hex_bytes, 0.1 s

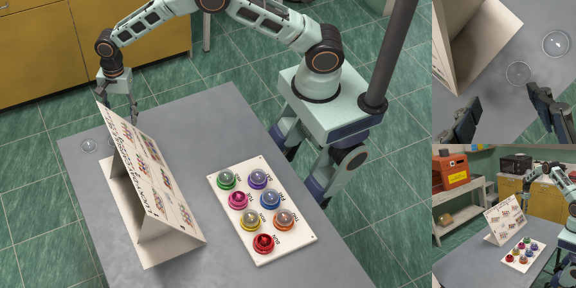R -306 1262 1118, 1 99 -13, -99 2 13, 68. Base. Camera 2160, 0 78 62, 100 0 0

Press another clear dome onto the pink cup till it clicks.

83E87583B8107FF7D3821800800800
